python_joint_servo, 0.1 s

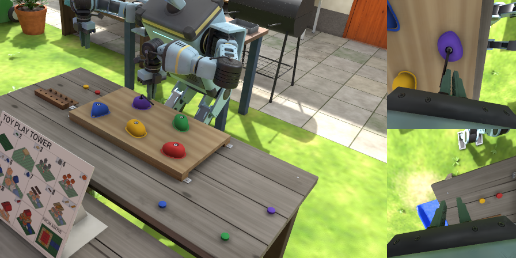R joints 125 75 -75 129 102 -104 55, 382 -336 955, 0 0 -100, 0 100 0, 25. L joints 127 45 -88 123 97 -92 158, 425 170 905, 0 0 -100, -98 17 0, 6. Torso joints 338. Base. Camera 1433 1190 1684, -66 -52 -54, -66 75 9
right.servo_j([2.181, 1.306, -1.303, 2.251, 1.787, -1.810, 0.968])
right.gripper.move(0.025)
left.servo_j([2.223, 0.778, -1.539, 2.139, 1.684, -1.614, 2.761])
left.gripper.move(0.006)
torso.move(0.338)
base.move(0.000, 0.000, 0.000)

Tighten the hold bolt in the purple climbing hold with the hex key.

right.servo_j([2.181, 1.304, -1.304, 2.250, 1.786, -1.810, 0.968])
left.servo_j([2.230, 0.709, -1.514, 2.102, 1.714, -1.614, 2.788])
left.gripper.move(0.023)
